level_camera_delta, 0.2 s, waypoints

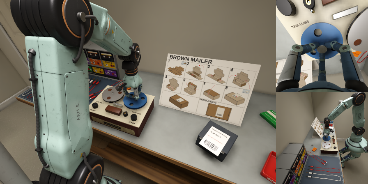R -60 509 554, 0 100 -1, -32 1 95, 21, tips 0 -18 145, 16 9 146, -16 10 145. Base. Camera 1454, -6 65 76, 100 8 0

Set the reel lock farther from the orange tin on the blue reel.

R500502500500557500485t500519490i476487484m524485484 B500500500
